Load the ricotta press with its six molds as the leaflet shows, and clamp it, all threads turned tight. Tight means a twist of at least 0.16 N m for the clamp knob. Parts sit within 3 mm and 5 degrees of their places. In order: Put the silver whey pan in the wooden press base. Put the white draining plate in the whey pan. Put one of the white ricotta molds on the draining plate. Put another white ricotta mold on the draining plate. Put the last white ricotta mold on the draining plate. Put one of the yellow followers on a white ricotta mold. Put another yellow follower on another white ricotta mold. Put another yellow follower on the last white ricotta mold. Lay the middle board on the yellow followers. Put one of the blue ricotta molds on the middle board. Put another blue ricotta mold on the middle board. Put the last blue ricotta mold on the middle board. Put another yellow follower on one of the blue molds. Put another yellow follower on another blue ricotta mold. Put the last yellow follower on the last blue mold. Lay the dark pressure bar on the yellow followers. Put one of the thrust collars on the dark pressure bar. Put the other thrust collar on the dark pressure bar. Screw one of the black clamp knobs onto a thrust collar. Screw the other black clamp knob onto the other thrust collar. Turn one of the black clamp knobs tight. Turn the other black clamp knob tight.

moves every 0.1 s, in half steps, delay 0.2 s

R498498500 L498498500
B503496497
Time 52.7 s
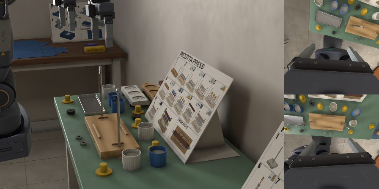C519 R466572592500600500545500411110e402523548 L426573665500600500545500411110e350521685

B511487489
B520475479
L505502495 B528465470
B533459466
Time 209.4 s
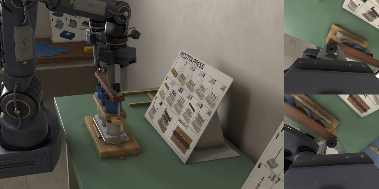C519 R479603570500600500584500445032e422523522 L459603638500600500560500420032e393524675

R498500500500584500500 L500500498500616500500
R498500500500586500500 L498500500500618500500
R500500500500586500500 L498500500500618500500e508508514
R500500500500584500500 L498500500500616500500
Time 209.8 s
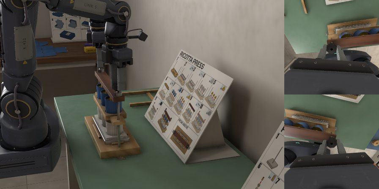C519 R479603570500600500547500412032e422523522 L459603637500600500497500400032e394524676

R500500498500584500500 L498500500500616500500
R500500498500584500500 L498500500500614500500
R500500498500586500500 L498500500500616500500
R500500498500588500500 L498500500500618500500
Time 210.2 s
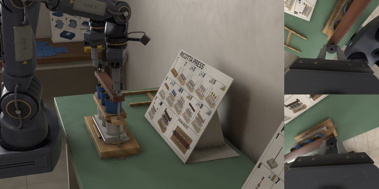C519 R479603571500600500486500401032e422523522 L459603637500600499422500438032e395526679

R500500498500586500500 L498500500500618500500
R500500498500584500500 L500500500500614500500e511512520
R500500498500586500500 L500500500500618500500
R500500498500584500500 L500500500500616500500
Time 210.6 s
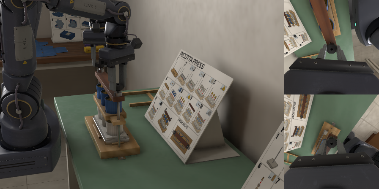C519 R479603571500600500429500429032e422523522 L459603637500600500402500520032e397527681

R500500498500586500500 L500500500500616500500
R500500498500586500500 L500500500500614500500e517518527
R498500499500584500500 L500500500500614500500
R498500499500584500500 L500500500500616500500
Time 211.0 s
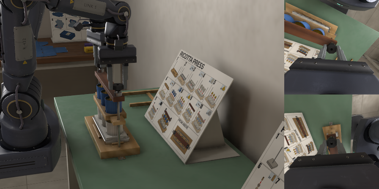C519 R479603571500600500401500486032e422523522 L459603637499600500452500588032e399530685

R498500499500588500500 L500500500500618500500
R498500499500580500500 L500500500500608500500
R498500499500550500500 L500500500500568500500
L500500500500524500500
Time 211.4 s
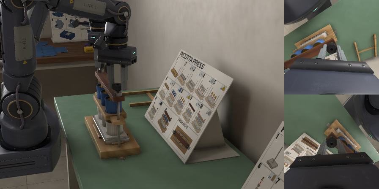C519 R479603571500600500412500548032e422523522 L459603638500600500536500593032e403535691

hold
hold
L498498499500500500500
hold
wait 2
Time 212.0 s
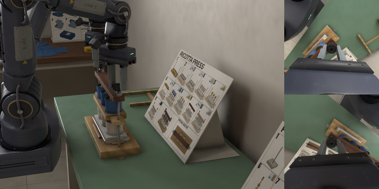C519 R479603571500600500420500560032e422523522 L459603638500600500554500584032e405537693

R498500499500500500513 L498498499500500500513
hold
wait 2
R498500500500496500500 L498500500500496500500
R498498500500462500500 L500500500500460500500
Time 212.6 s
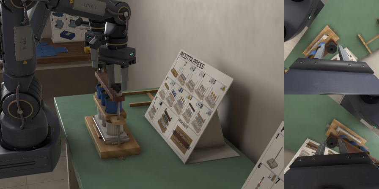C519 R479603570500600500420500560046e422523522 L459603637500600500554500584045e405537693

R499498502500418500500 L500500500500418500500
R498498500500394500500 L498498499500394500500
R500500500500390500500 L498498499500390500500
R500498498500388500500 L500500500500388498500
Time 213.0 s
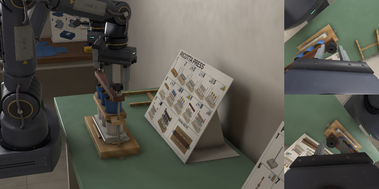C519 R479603571500600500405500533045e422523522 L459604638499600500526500597045e403534691

R498498499500388500500 L498500500500388498500
R498498500500386500500 L498498499500386500500
R498500500500386500500 L498498499500388500500
R498500499500388500500 L498500500500390500500
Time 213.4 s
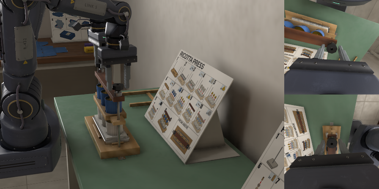C519 R480603570500600500412500452045e422523522 L459604637500600500446500584045e399530685

R498498499500386500500 L498500500500388500500
R498498500500386500500 L498498500500386500500
R498498500500386500500 L498498500500386500500
R498498499500390500500 L498498499500388500500
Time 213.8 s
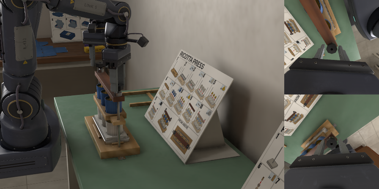C519 R479603570500600500478500402045e422523522 L459604637500600500401500516045e396527681

R498498499500388500500 L498498499500386500500
R498500500500388500500 L498500500500388500500
R498500500500388500500 L498500500500388502500
R498498500500386500500 L498500500500386502500e501498496
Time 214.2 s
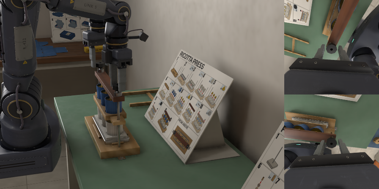C519 R479603570500600500559500419045e422523522 L459603637500600500423500436045e395525678

R498498499500386500500 L498498500500386500500
R498498499500388498500 L498498500500390500500
R498498499500388498500 L498498499500388500500
R498498500500386500500 L498498499500386500500
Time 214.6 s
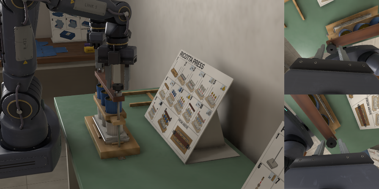C519 R480603571500600500600500490045e422523522 L459604638500600500497500400045e394525676

R498500500500384500500 L498500500500386500500
R498500500500388500500 L498500500500388500500
R498498500500386500500 L498498499502386500500
R498498500500386500500 L498498499502386500500
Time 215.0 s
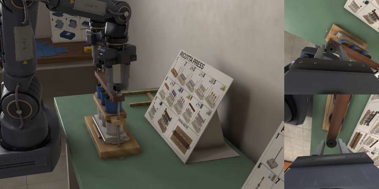C519 R480603570500600500574500568045e422523522 L459604637499600500572500431045e394524674

R498498499500388500500 L498498500500388500500
R498500499500424500500 L498500500500424498500
R498498500500470498476 L498500499500470498476
hold
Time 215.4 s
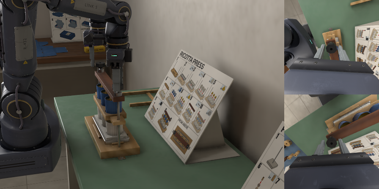C519 R480603570500600500499500600045e422523522 L459603637499600500600501508045e393523672

R498498500500500500500 L496498501
hold
hold
hold
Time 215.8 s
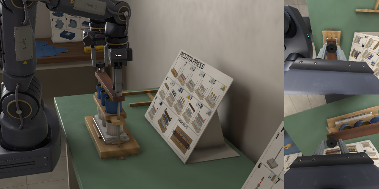C519 R480603571500600500485500599043e422523522 L459604637500600500598500521033e392523672

R498500499500504500500 L499498502500502500500
R498500499500538500500 L499498502500538500500
R498500499500582500500 L499498502500582500500
R496500499500608500500 L499498502500608500500
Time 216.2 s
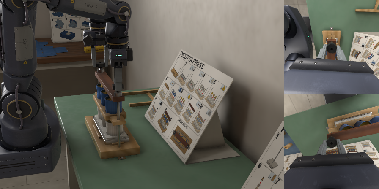C519 R480603571500600500486500599032e422523522 L459604637500600500598500521032e392523672

R496500501500614500500 L499498502500614500500e507506513
R496500501500614500500 L500498502500616500500
R498500500500612500500 L500498502500614500500
R498500500500614500500 L500498500500616500500
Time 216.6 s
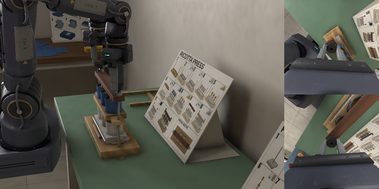C519 R480603570500600500555500584032e422523522 L459604637500600500588500452032e393523674

R498500500500612498500 L500498500500614500500
R498500500500616498500 L500498500500616500500
R499500502500614498500 L502498500500614500500
R499500502500614498500 L502498500500614500500
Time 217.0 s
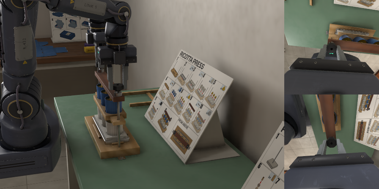C519 R479603570500600500599500516032e422523522 L459604637500600500522500403032e394524675

R500500502500612498500 L502498500500616500500
R500500502500614498500 L501498498500618500500
R500500502500614498500 L501498498500614500500e508508516
R500500500500614498500 L500498498498616500500
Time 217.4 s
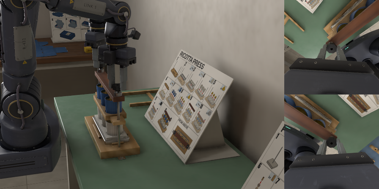C519 R479603570500600500577500436032e422523522 L459604638500600500442500418032e395525677

R500500500500614498500 L500498498498616500500
R500500500500614498500 L499498496500616500500
R502500500500614500500 L499498496498616500500
R502500500500614500500 L499498496498612500500e514512521
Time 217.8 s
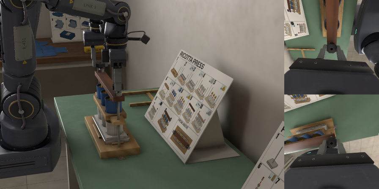C519 R479603571500600500504500400032e421523522 L459604638500600500401500489032e396527680

R502500500500614498500 L497498497500612500500
R501500498500612498500 L497498497498614500500
R500500498500614500500 L497498497498614500500
R500500498500616500500 L498498499500614500500
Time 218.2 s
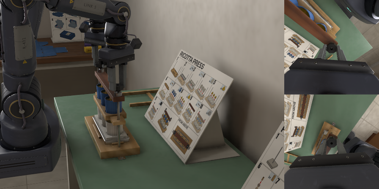C519 R479603571500600500427500431032e422523522 L459604638500600500426500568032e398529684

R500500498500612500500 L498498499500612502500
R500500498500614500500 L498498499500614500500e523528531
R500500498500612500500 L496498499500612500500
R500500498500576500500 L496498501500576502500
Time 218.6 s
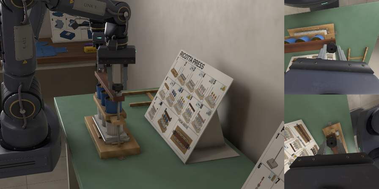C519 R479603571500600500400500508032e422523522 L459604638500600500502500600032e401532689

R498500499500532500500 L496498501500530502500
L498498500500506500500
hold
R498500499500498500513 L498498500500500500513
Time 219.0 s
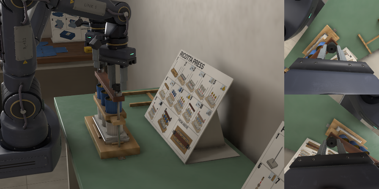C519 R480604571500600500420500560032e422523522 L459604637500600500554500584032e405537693

hold
hold
hold
hold
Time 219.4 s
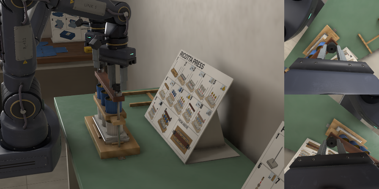C519 R480604571500600500420500559032e422523522 L459604637500600500555500584032e405537693

hold
R498498499500498500500 L498500499500496500500
R498498500500464500500 L498500499500462500500
R499498502500418500500 L500500498500418500500
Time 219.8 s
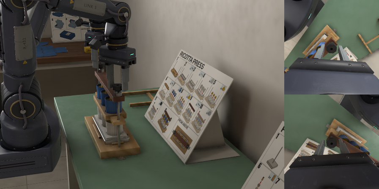C519 R480604571500600500420500559045e422523522 L459604638500600500554500584045e405537693

R498498500500394500500 L498498499500394500500
R500500498500388500500 L498498500500388500500
R498500499500386500500 L498498500500386500500
R498498500500384500500 L498498500500384500500
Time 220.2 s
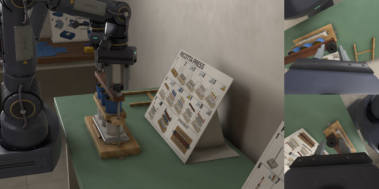C519 R480604571500600500401500514045e422523523 L459604637500600500507500600045e402533689

R498498499500386500500 L496498501500386500500
R498500499500388500500 L496498501500388500500
R498500499500388500500 L498498499500388500500
R498498499500388500500 L498500499500390500500
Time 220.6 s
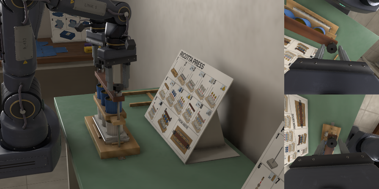C519 R480604571500600500425500434045e422523522 L459604638500600500429500571045e398529684

R498498500500386500500 L498500499500388500500
R498498500500386500500 L498498500500386500500
R498498500500390500500 L498498500500388500500
R498498499500388500500 L498498500500386500500
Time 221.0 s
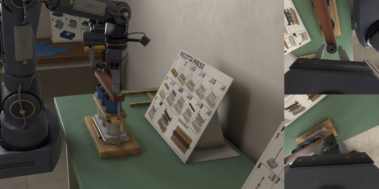C519 R479604570500600500500500400045e422523522 L459604637500600500400500494045e396527680

R498500499500386500500 L498498500500386502500
R498500500500388498500 L498498499500390500500
R498500500500386498500 L498500499500388500500
R498498499500386500500 L498500500500388500500
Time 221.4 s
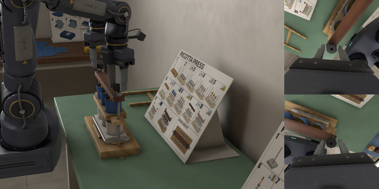C519 R479604570500600500574500432045e422523522 L459604638500600500438500422045e395525677

R498498500500388500500 L498498500500386500500
R498498500500386500500 L498498499500386500500e499498496
R498498499498386500500 L498498499500386500500
R498498499500386500500 L498500500500386500500
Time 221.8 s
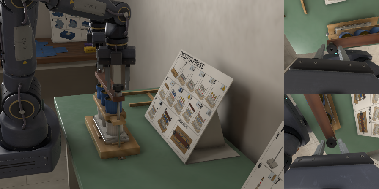C519 R480604571500600500600500510045e422523522 L459604638500600500517500401045e394524675

R498500500500388500500 L498498500500388500500
R498500500500386498500 L498498500500386500500
R498498500500386500500 L498498500500386500500
R498498500500392500500 L498500499500392500500
